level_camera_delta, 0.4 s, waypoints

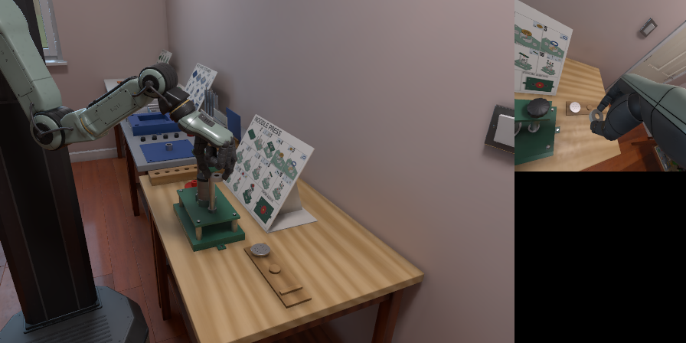R -95 378 840, 1 100 -1, 99 -1 -16, 13, tips 20 35 148, 21 80 150, 8 55 76, -14 52 68. Base. Camera 1397, 1 40 91, 100 -3 0

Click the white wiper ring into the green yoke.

R456453646501481501487t501511497i501489497m500499501r500500500 B500500500
